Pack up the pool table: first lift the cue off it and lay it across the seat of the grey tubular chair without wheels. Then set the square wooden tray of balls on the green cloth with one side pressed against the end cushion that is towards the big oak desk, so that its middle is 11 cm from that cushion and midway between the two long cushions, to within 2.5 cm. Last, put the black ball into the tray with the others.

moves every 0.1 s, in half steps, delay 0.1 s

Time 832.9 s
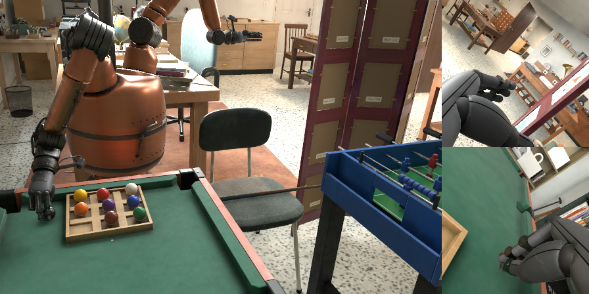C523 R401640452501596471518471406000t512535604i520540605m506543605r492534553e423535499 L550550705599498485484492402080t513510603i518411604m503411605r489410602e472483671

hold
Rm500498499
hold
hold
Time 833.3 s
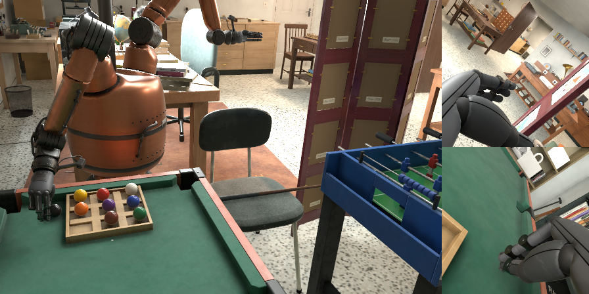C523 R401640452501596471518471406000t512535604i519541605m506543605r492535551e423535499 L550550705599498485484492402080t513510603i518411604m503411605r489410602e472483671

hold
Rr500500501
hold
hold
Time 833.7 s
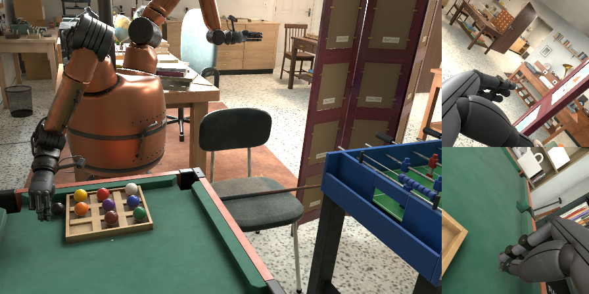C523 R401640452501596471518471406000t512535604i519541605m506543605r492535551e423535499 L550550705599498485484492402080t513510603i518411604m503411605r489410602e472483671

hold
hold
Ri500499499
hold
